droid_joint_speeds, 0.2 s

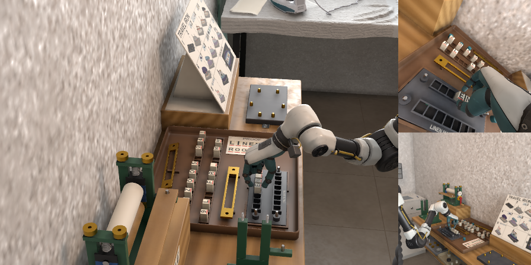R joints 8 20 115 0 -90 35, 449 -363 913, 0 0 -100, 85 -52 0, 12, tips 15 28 124, 16 65 125, 7 45 63, -10 42 56, -22 42 51. Torso joints 374. Base. Camera 1086 721 1874, -33 -77 -54, -92 40 -1

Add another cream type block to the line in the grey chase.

[0.29, -0.10, -0.19, -0.11, -0.11, -0.17, 0.85, 0.000, 0.000, 0.000, 0.000, 0.000, 0.000, -0.002, -0.005, 0.025, 0.000, -0.002, 0.016, -0.002, -0.005, 0.016, 0.000, 0.000, 0.000, 0.00]
